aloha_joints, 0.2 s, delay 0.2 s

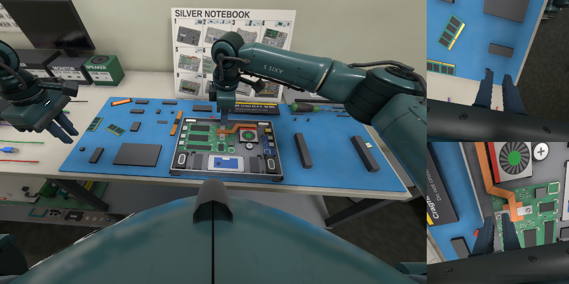R joints 82 15 -83 79 -98 93 155, 503 -34 58, -1 0 -100, -100 3 1, 14. L joints 108 76 -108 111 -86 88 -60, 398 374 100, 0 0 -100, -100 7 0, 16. Torso joints 369. Base. Head 0 52. Camera 105 0 441, 62 0 -78, 0 -100 0
[1.886, 1.334, -1.884, 1.944, -1.504, 1.538, -1.039, 0.14, 1.431, 0.269, -1.457, 1.381, -1.714, 1.627, 2.704, 0.13, 0.369, 0.000, 0.000, 0.000, -0.002, 0.899]

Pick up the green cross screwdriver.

[1.886, 1.334, -1.884, 1.944, -1.504, 1.538, -1.039, 0.14, 1.451, 0.452, -1.422, 1.417, -1.683, 1.643, 2.555, 0.36, 0.369, 0.000, 0.000, 0.000, -0.002, 0.898]
